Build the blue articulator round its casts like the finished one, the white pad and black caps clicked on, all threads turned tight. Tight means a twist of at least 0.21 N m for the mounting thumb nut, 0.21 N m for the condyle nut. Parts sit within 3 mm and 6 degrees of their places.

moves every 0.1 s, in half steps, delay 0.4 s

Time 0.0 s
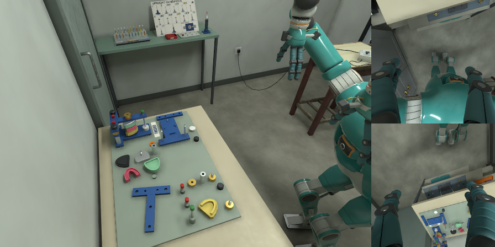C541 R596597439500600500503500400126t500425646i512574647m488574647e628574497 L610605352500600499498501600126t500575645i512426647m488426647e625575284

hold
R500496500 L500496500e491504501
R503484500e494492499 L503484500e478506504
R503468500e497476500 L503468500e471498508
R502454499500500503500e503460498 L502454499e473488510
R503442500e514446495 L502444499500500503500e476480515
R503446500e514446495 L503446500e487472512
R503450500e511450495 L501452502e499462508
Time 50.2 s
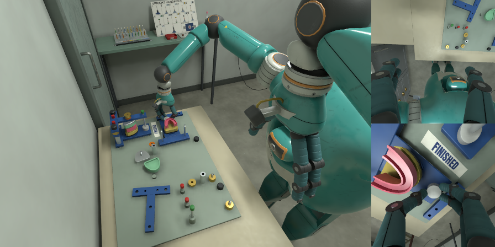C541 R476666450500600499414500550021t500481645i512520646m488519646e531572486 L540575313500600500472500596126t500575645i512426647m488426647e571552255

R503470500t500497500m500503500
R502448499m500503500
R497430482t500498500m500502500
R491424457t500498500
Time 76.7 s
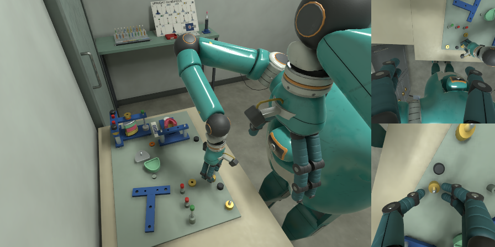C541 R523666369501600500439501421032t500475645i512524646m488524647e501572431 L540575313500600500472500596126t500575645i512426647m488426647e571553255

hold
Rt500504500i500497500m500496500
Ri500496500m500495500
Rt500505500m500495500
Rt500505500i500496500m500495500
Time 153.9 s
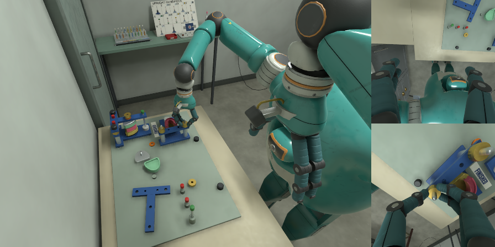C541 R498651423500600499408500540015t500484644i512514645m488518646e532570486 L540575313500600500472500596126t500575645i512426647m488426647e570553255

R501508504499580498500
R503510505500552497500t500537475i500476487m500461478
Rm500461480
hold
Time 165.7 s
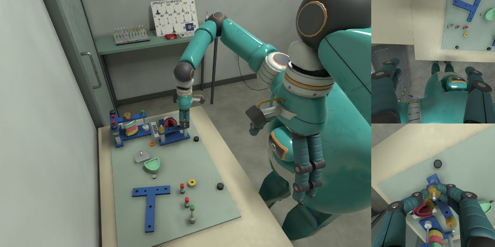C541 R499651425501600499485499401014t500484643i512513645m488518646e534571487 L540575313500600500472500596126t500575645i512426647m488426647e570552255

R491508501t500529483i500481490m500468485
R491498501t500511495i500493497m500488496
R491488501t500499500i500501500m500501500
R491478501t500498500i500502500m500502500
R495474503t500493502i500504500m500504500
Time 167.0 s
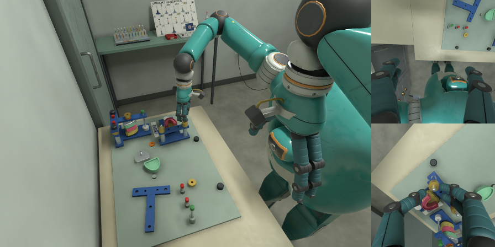C541 R498642425500600499470499405028t500478644i512521646m488524646e536569488 L540575313500600500472500596126t500575645i512426647m488426647e570552255

R500500500500496500500
R498502501500470500500
R498506501500442500500
R497510500502424499500
R497516500502424499500e495498496
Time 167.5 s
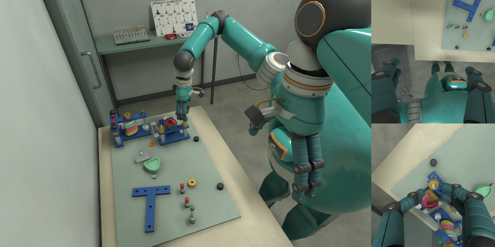C541 R498641425500600499471499404032t500475645i512524646m488524646e536569488 L540575313500600500472500596126t500575645i512426647m488426647e570552255

R498526501500450500500e497496495
R498534501500478500500e493504497
R500536500
R500534500
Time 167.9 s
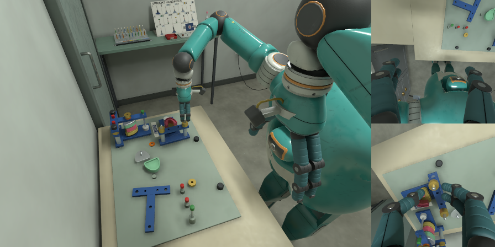C541 R498643425501600500514500401033t500474645i512524646m488524646e535569488 L540575313500600500472500596126t500575645i512426647m488426647e570552255

R500522500
hold
hold
Rt500504500i500496500m500496500
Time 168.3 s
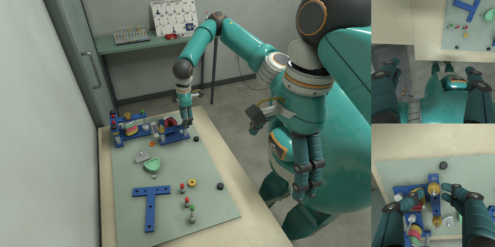C541 R498649425501600500530500404033t500474645i512524646m488524646e534570487 L540575313500600500472500596126t500575645i512426647m488426647e571552255

hold
Rt500505500i500496500m500495500
Rt500505500i500496500m500495500
Rt500504500i500496500m500496500
Rt500505500i500496500m500495500
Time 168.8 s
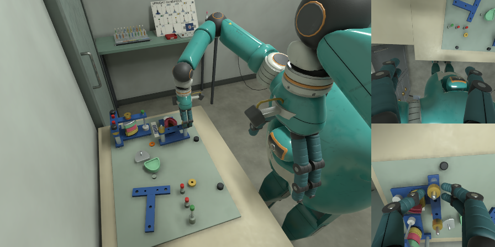C541 R498651425501600500529499404030t500476645i512523646m488523646e533571487 L540575313500600500472500596126t500575645i512426647m488426647e570553255

Rt500499500i500496500m500501500
Rt500505498i500497499m500496499
Rt500515494i500490496m500488496
Rt500524489i500484493m500482493
Rt500518492i500487495m500486494
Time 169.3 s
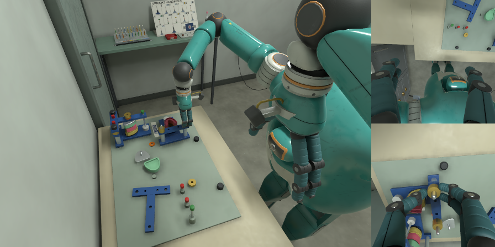C541 R498651425501600500529499404021t500480646i512518647m488519647e533571487 L540575313500600500472500596126t500575645i512426647m488426647e570553255

Rt500518492m500485494
hold
Rm500486495
hold
R500502500t500521490i500485494m500483493
R500504500t500529484i500477490m500476489
R500508500500504500500t500531483m500475489
R502508499498530501500t500534479i500473487m500472486
R502508499498556501500t500537476i500470485m500469484
R502510499500568500500t500540472i500468483m500465482
R500510500500568500500m500465481
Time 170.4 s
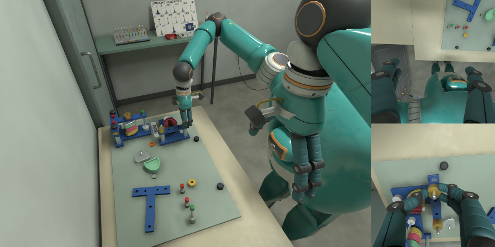C541 R498651425501600500529499404016t500483644i512516646m488517646e533571487 L540575313500600500472500596126t500575645i512426647m488426647e570552255

R497510500500544500500i500470484
R494510499500518500500i500472484m500462479
hold
Rm500463481
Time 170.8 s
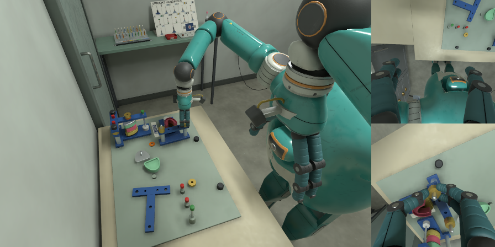C541 R499651425500600499491499400014t500484644i512513645m488518646e534571487 L540575313500600500472500596126t500575645i512426647m488426647e570553255

Rt500530482i500485491m500471487
R488506501t500511496i500495498m500489497
R488504501t500499500i500501500m500500501
R488504501t500498500i500503500m500501500
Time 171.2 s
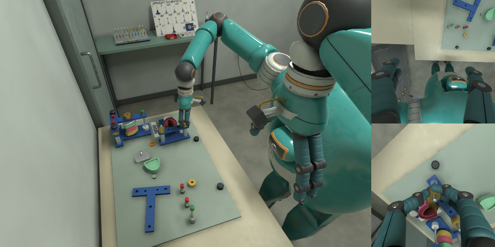C541 R500651425501600499478499402009t500486643i512504642m488520646e534571488 L540575313500600500472500596126t500575645i512426647m488426647e570553255

Rt500497500i500504501m500502500
Rt500497500i500506501m500503499
Rt500493501i500517504m500504499
Rt500491502i500522505
Rt500495502i500525505m500502500
Ri500516503m500499500
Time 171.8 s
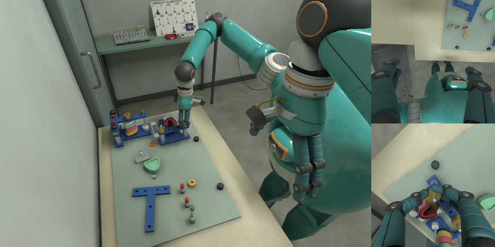C541 R499651425501600499478499402014t500483643i512505641m488523647e534571487 L540575313500600500472500596126t500575645i512426647m488426647e570553255

Rt500500501i500503501
Ri500496500
Rt500499500
R500500500500496500500i500496500
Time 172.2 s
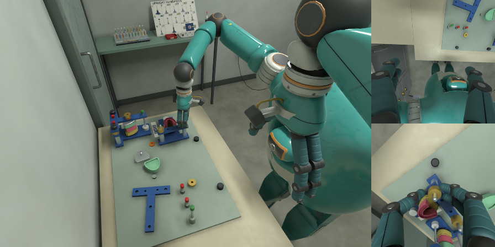C541 R498652425500600499478499402033t500475645i512524646m488526646e534571487 L540575313500600500472500596126t500575645i512426647m488426647e570552255

R500500500500472500500
R498500501500444500500
R498500501502426499500
R497500500502418499500e497494495
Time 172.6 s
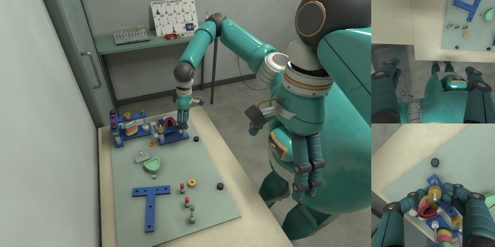C541 R498652425500600499478499402034t500475646i512527647m488525646e534571487 L540575313500600500472500596126t500575645i512426647m488426647e570552255

R497500500500420500500
R496498501500432500500
R498500501500460500500
R500500500500486500500
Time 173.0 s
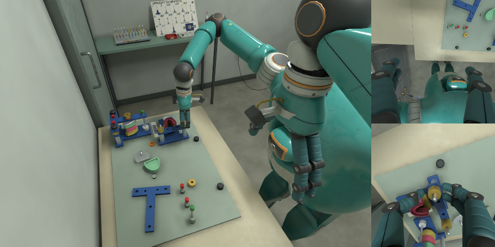C541 R498652425500600499513499401034t500474645i512525647m488525646e534571487 L540575313500600500472500596126t500575645i512426647m488426647e570552255

hold
hold
R496502498t500504500i500495500m500497500
R493502497t500510500m500490500
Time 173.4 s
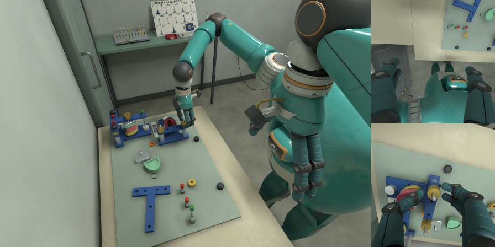C541 R497651425501600499556499417034t500474645i512525647m488525646e533571487 L540575313500600500472500596126t500575645i512426647m488426647e570553255

Rt500505500i500495500
Rt500505500i500495500m500496500
Rt500501500i500498500
Rt500518493i500487495m500488495
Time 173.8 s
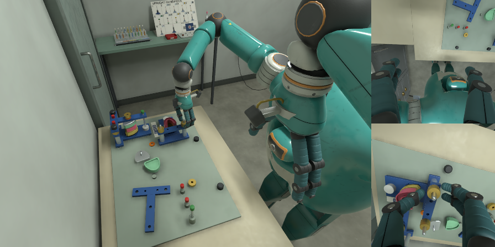C541 R497652425500600499557499418030t500476645i512523647m488524646e533571487 L540575313500600500472500596126t500575645i512426647m488426647e570553255

Rt500532482i500476489m500475489
R500502500i500476489
R500504500t500529484
R500506500500504500500m500476490
R502506499500526500500t500533481i500472487m500472487
R502506499500548500500t500536476i500469484m500468484
R503504500499538498500t500539473i500466482m500466482
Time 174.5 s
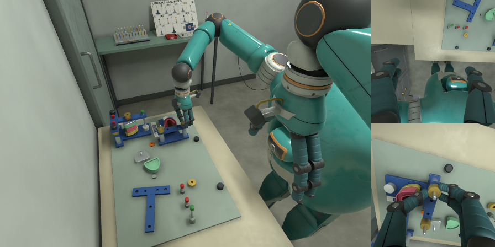C541 R496652425500600499557499418017t500484644i512518646m488517646e533571486 L540575313500600500472500596126t500575645i512426647m488426647e570553255

hold
Rt500538474m500467482
hold
Rt500530482i500473487m500474487
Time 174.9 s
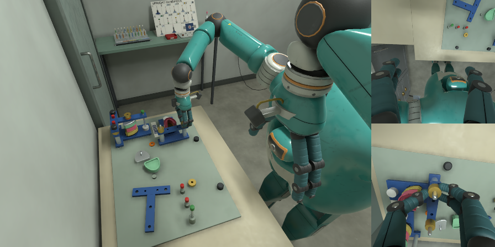C541 R496652425500600500542500409016t500484644i512518646m488516646e532571486 L540575313500600500472500596126t500575645i512426647m488426647e570553255

Rt500511496i500490497m500491497
R502500499t500499500i500501500m500501500
Rt500498500i500502500m500502500
R502494499t500498500i500503500m500503500
R499470498500500500500t500497500i500504500m500503500
R489448495500496500500t500495500i500504500m500505500
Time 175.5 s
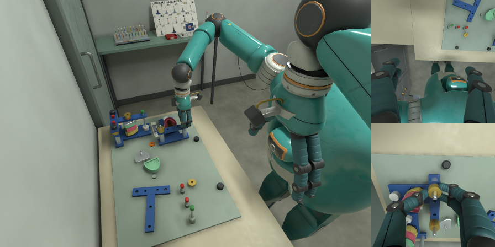C541 R496652425500600499537499407017t500483644i512519646m488517646e533571487 L540575313500600500472500596126t500575645i512426647m488426647e570553255

R455452485500484500500t500495501i500503500
R420474474500472500500t500496501e452490458
R399500466500464500500
R399520466500464500500
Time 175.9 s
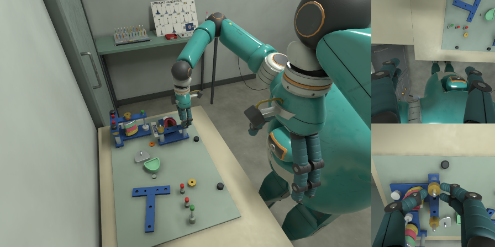C541 R496648425500600499537499407025t500480644i512522647m488521646e533571487 L540575313500600500472500596126t500575645i512426647m488426647e570553255

R429540477501474502500
R462548488501486502500t500499500
R488534497
hold
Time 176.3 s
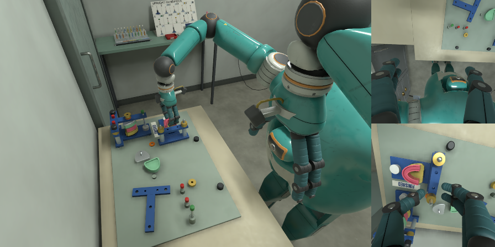C541 R479644419501600499555499417032t500475645i512525647m488524646e525569479 L540575313500600500472500596126t500575645i512426647m488426647e570552255

hold
R500500500
Rt500504500i500496500m500497500
Rt500509500i500495500m500496500
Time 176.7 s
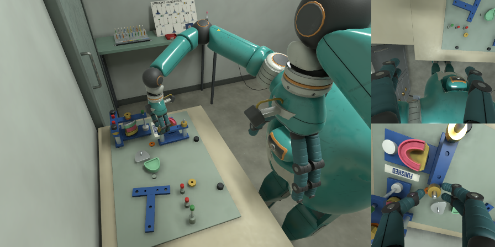C541 R471652417500600500563500422033t500474645i512525647m488524646e517573472 L540575313500600500472500596126t500575645i512426647m488426647e570553255

Rt500504500
Rt500504500i500495500m500496500
Rt500499500i500495500m500496500
Ri500500499m500496500
Ri500499499m500499500
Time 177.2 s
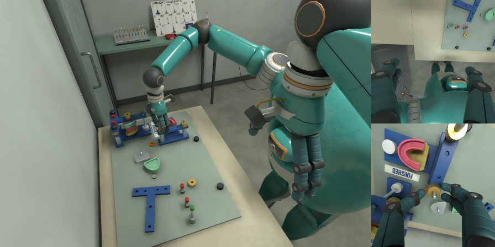C541 R471652417500600500563500422027t500478645i512522647m488522646e517573472 L540575313500600500472500596126t500575645i512426647m488426647e570553255

Rt500518493i500486495m500488496
Rt500531484i500475490m500478490
Rt500528486i500477491m500479491
Rt500529484i500475489m500477489
Ri500475489
hold
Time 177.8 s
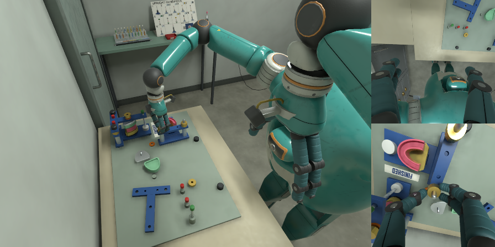C541 R471652417500600500563500422020t500481645i512519646m488518646e517573472 L540575313500600500472500596126t500575645i512426647m488426647e570553255

Rm500478490
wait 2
R500502500
R500504500
R500506500500504500500t500530483i500473488m500477490
R500506500500534500500t500534479i500470485m500474487
R501506502498560501500t500537475i500467483m500470485e502492499
R501506502500548500500t500539473i500466481m500470484
hold
R502508499500506500500t500538474
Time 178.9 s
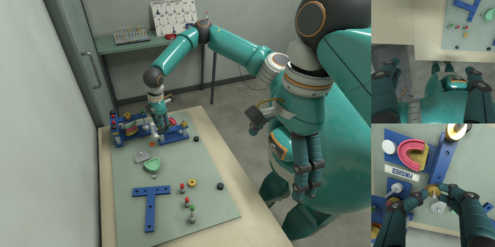C541 R471651417500600500562500422016t500483644i512517646m488516645e517573472 L540575313500600500472500596126t500575645i512426647m488426647e570553255

hold
hold
R500508500502516499500
R500508500502526499500
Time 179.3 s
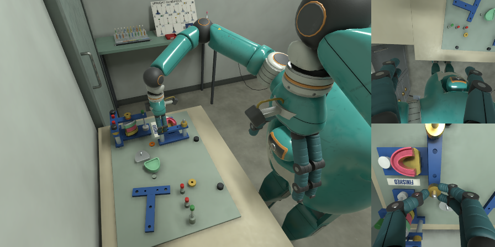C541 R471651417500600500537500407015t500484643i512517645m488516645e518572472 L540575313500600500472500596126t500575645i512426647m488426647e571552255

R500508500500522500500
hold
hold
R500504500t500530483i500473488m500476489
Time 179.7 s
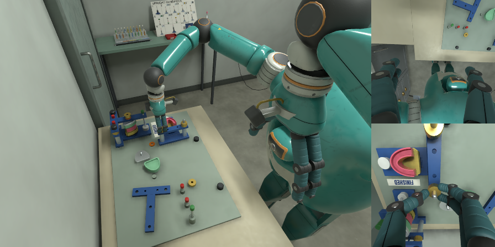C541 R471651417500600499534500406015t500484644i512517645m488516645e518572472 L540575313500600500472500596126t500575645i512426647m488426647e571552255

Rt500511496i500490497m500492497
R500502500t500499500i500501500m500501500
R502496499t500498500i500502500m500502500
R502478499502498499500t500497500i500502500m500503500
R500462490500488500500t500497500i500503500m500504500
R491478460500456500500t500487501i500512500m500514501
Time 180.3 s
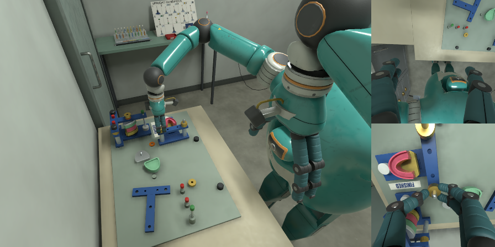C541 R471651417500600499525499403016t500484644i512517646m488516645e518572472 L540575313500600500472500596126t500575645i512426647m488426647e571552255

R483510428500424500500t500479501i500520500m500522501
R478538410502404499500t500478501i500522500m500523501e449518428
R477548406501398502500t500484500
R480550406501398502500
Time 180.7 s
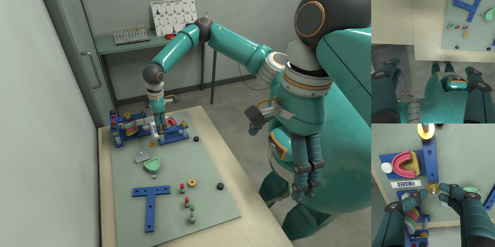C541 R471647416500600499528499404022t500480644i512520646m488519645e518571472 L540575313500600500472500596126t500575645i512426647m488426647e571552255

R481548412500402500500
R485548432500422500500
R490540455498450501500e484524460
R495522479498476501500e493508480
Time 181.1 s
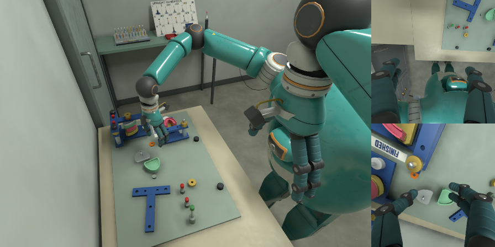C541 R467653399500600500581500441066t500458645i512541646m488541647e508574458 L540575313500600500472500596126t500575645i512426647m488426647e570553255

hold
R500500500
hold
hold
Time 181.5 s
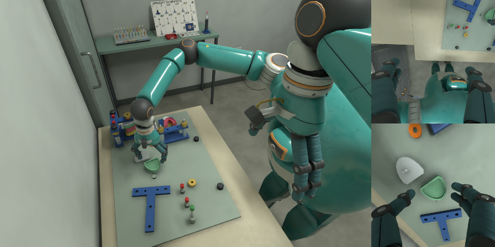C541 R464662384500600500600500494072t500455645i512544646m488544647e502582445 L540575313500600500472500596126t500575645i512426647m488426647e570553255

hold
R500510500
R500522500
R500528500
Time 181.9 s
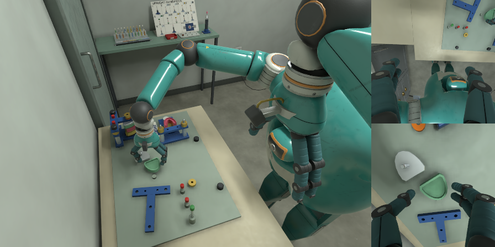C541 R464663384499600500600501497072t500455645i512544646m488544647e501582444 L540575313500600500472500596126t500575645i512426647m488426647e570553255

R500526500
R500516500
hold
hold
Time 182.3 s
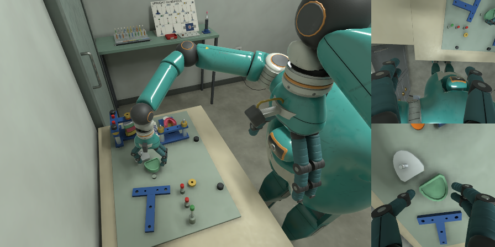C541 R464665384499600500600501497072t500455645i512544646m488544647e501583444 L540575313500600500472500596126t500575645i512426647m488426647e570553255

hold
Rt500506500i500495500m500495500
hold
Ri500495500m500495500
Rt500505500i500495500m500495500
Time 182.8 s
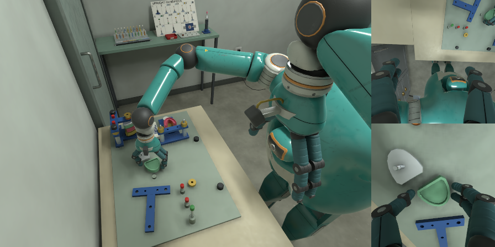C541 R464669384499600500600501497072t500455645i512544646m488544647e501585443 L540575313500600500472500596126t500575645i512426647m488426647e570553255

Rt500505500i500495500m500495500
Rt500501500i500495500m500499500
Ri500499500
Rt500508499i500495500m500494499
Rt500517497i500489499m500488498
Rt500522496i500485498m500484498
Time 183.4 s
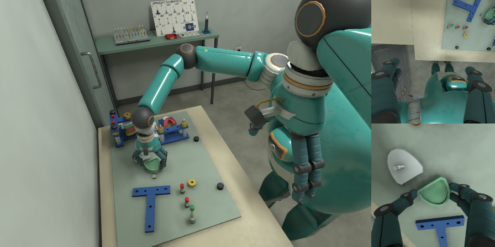C541 R464669384499600500600501497059t500461645i512538646m488539647e501585443 L540575313500600500472500596126t500575645i512426647m488426647e570553255

R500486500m500484498
R500460500t500521495i500484497m500482497
R502434499
R503422500e509460509
R501416502e509456506
R501416502e510456503
